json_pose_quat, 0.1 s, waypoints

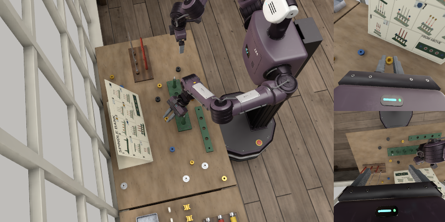R 464 -141 434, 0 0 -100, 0 100 0, 110. L 583 116 117, 66 28 -70, 39 -92 0, 21. Base. Camera 684 774 1744, -6 -39 -92, -98 20 -2
{"right": {"position": [0.464, -0.141, 0.434], "rotation": [0.001, 0.000, -1.000, 0.000], "gripper": 0.110}, "left": {"position": [0.583, 0.116, 0.117], "rotation": [0.079, -0.902, -0.184, -0.382], "gripper": 0.021}, "base": [0.000, 0.000, 0.000]}

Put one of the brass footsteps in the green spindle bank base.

{"left": {"position": [0.513, 0.075, 0.091], "rotation": [0.024, -0.921, -0.057, -0.386], "gripper": 0.000}, "base": [0.000, -0.001, 0.000]}
